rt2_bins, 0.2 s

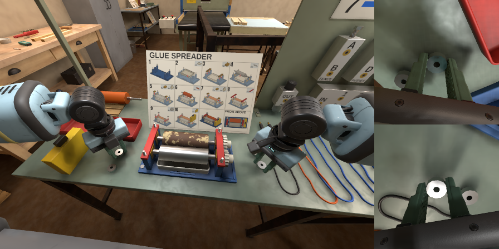R 438 -212 29, 1 -1 -100, 81 58 0, 26. L 443 274 21, 0 1 -100, 71 -71 0, 26. Base. Head 6 46. Camera 205 8 430, 69 7 -72, 10 -100 0

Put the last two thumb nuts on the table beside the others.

0 127 129 121 128 128 124 255 128 128 127 128 128 128 255 128 128 128 128 128
